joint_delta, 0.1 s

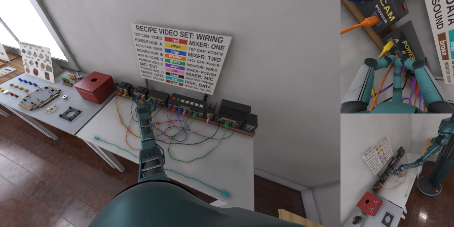R joints 2 36 59 8 -44 75, 759 -94 77, 69 -58 -43, -39 -80 45, 1, tips 0 -13 152, 0 0 146, -11 7 152. Torso joints 693. Base. Head -18 50. Camera 103 -23 734, 62 -20 -76, -30 -95 0

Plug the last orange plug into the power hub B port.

R504511479507509491515t500522486i484491486m528483478 B500500500
